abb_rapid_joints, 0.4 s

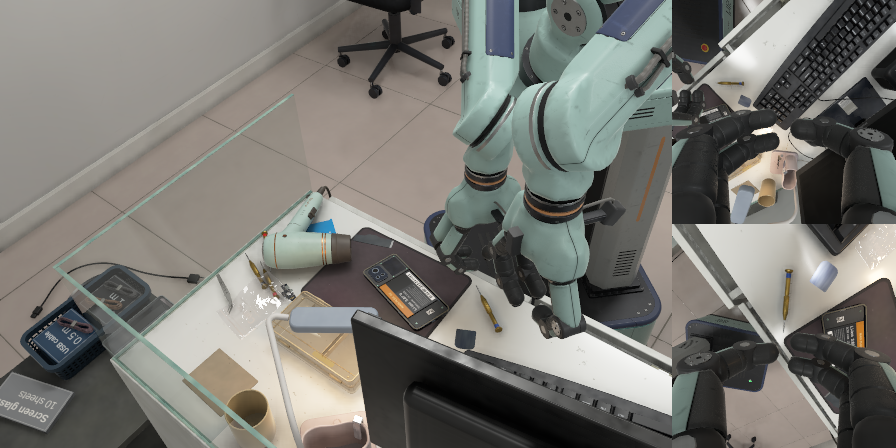R joints -69 87 3 54 -32 69 50, 281 449 75, 1 0 -100, 99 17 1, 11, tips 0 -18 158, 15 16 160, -15 16 160. L joints 122 24 77 110 -62 66 -121, 270 666 226, 1 0 -100, -22 97 0, 13, tips 0 19 159, 15 -17 160, -15 -16 160. Torso joints 534. Camera 476 1134 886, 3 -71 -71, -99 7 -11
T_ROB_R: MoveAbsJ [-69.1,87.0,3.4,53.9,-31.5,68.7,49.5], vmax, fine, tool0;
T_ROB_R: g_MoveTo 11.3;
T_ROB_R: Set_thumb [0.0,-17.7,158.4];
T_ROB_R: Set_index [15.2,16.0,159.8];
T_ROB_R: Set_middle [-15.2,16.0,159.8];
T_ROB_L: MoveAbsJ [121.7,23.8,76.7,109.5,-62.4,65.7,-121.4], vmax, fine, tool0;
T_ROB_L: g_MoveTo 13.2;
T_ROB_L: Set_thumb [0.0,18.9,158.5];
T_ROB_L: Set_index [15.2,-17.2,160.0];
T_ROB_L: Set_middle [-15.2,-16.5,159.6];
Set_torso [534.3];

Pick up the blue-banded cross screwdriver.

T_ROB_R: MoveAbsJ [-69.0,86.9,3.4,54.1,-31.5,68.4,49.6], vmax, fine, tool0;
T_ROB_R: g_MoveTo 11.4;
T_ROB_R: Set_thumb [0.0,-17.7,158.5];
T_ROB_R: Set_index [15.2,16.8,160.0];
T_ROB_R: Set_middle [-15.2,16.8,160.0];
T_ROB_L: MoveAbsJ [121.8,23.8,76.7,109.5,-62.4,65.7,-121.4], vmax, fine, tool0;
T_ROB_L: g_MoveTo 72.6;
T_ROB_L: Set_thumb [0.0,57.2,179.8];
T_ROB_L: Set_index [15.2,-59.5,181.3];
T_ROB_L: Set_middle [-15.2,-58.9,180.9];
